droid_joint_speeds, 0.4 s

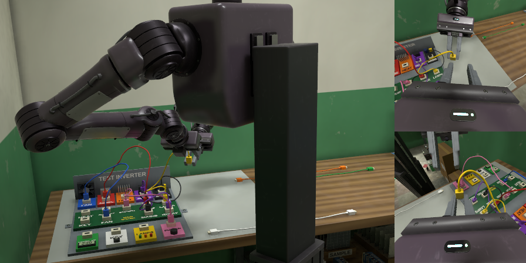R joints 59 60 -89 91 -60 44 3, 358 -163 1013, -36 79 -51, 91 42 1, 17. L joints 53 38 -101 129 -7 -42 61, 307 -111 1065, 33 -72 -61, -90 -43 0, 34. Torso joints 905. Base. Camera -612 840 1442, 66 -71 -23, -74 -67 -5

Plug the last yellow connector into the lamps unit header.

[-0.02, 0.01, 0.01, 0.03, 0.02, 0.00, 0.03, 1.00, -0.02, -0.18, 0.06, -0.36, -0.02, 0.20, -0.01, 0.69, 0.000, 0.000, 0.000, 0.000]
